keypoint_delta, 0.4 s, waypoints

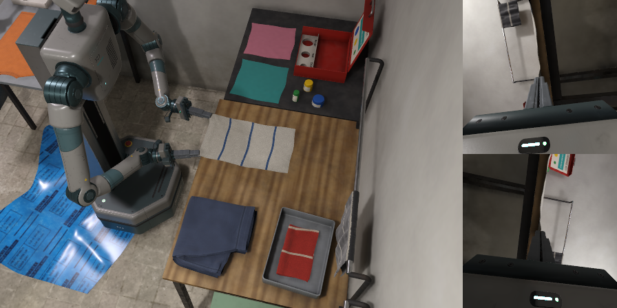R -193 1632 1062, 99 -10 -2, -10 -99 2, 2. L -144 1633 1280, 90 -10 -42, 10 99 -2, 2. Base. Camera 2436, -2 84 54, 100 2 0

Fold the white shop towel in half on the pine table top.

R501494500500505499502513499 L501495501500504500502512499 B500500500
